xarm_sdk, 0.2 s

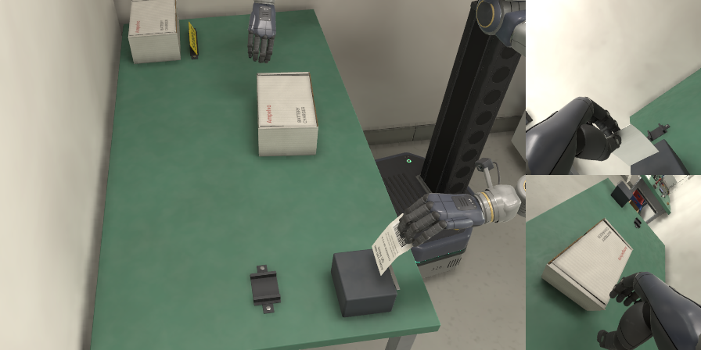R 588 -124 171, 10 -17 -98, 26 95 -14, 55, tips 15 12 124, 21 82 126, 4 82 126, -12 82 122, -27 84 109. L 527 621 206, 64 -12 -76, -75 13 -65, 0, tips 15 -44 123, 21 -55 125, 4 -56 125, -12 -53 121, -27 -53 109. Base. Camera 975 1133 1019, -20 -66 -72, -95 30 -1
right.set_servo_cartesian([587.6, -123.8, 170.7, -171.9, 8.1, 165.6])
right.set_gripper_position(487)
right.move_thumb(15.0, 12.0, 124.3)
right.move_index(21.3, 81.6, 125.6)
right.move_middle(4.3, 82.2, 125.5)
right.move_ring(-12.4, 82.3, 121.7)
right.move_little(-27.4, 84.2, 108.9)
left.set_servo_cartesian([526.9, 621.3, 206.4, -139.3, -0.2, -99.9])
left.set_gripper_position(0)
left.move_thumb(15.0, -43.6, 123.1)
left.move_index(20.8, -54.5, 124.8)
left.move_middle(3.6, -56.2, 124.5)
left.move_ring(-12.1, -53.2, 121.3)
left.move_little(-27.5, -53.3, 109.1)
base.move(0.0, 0.0, 0.0)

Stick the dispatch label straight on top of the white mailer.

right.set_servo_cartesian([587.5, -124.0, 170.7, -171.9, 8.1, 165.6])
right.set_gripper_position(489)
right.move_thumb(15.2, 11.6, 124.3)
right.move_index(21.4, 81.1, 125.7)
right.move_middle(4.3, 82.0, 125.5)
right.move_ring(-12.4, 82.1, 121.7)
left.set_servo_cartesian([527.0, 582.4, 217.8, -139.8, -0.6, -100.0])
left.move_thumb(16.6, -50.2, 120.4)
left.move_index(20.5, -49.0, 122.7)
left.move_middle(3.8, -54.6, 123.9)
left.move_ring(-12.0, -53.0, 121.2)
left.move_little(-27.5, -53.0, 109.0)
base.move(0.0, 0.1, 0.0)
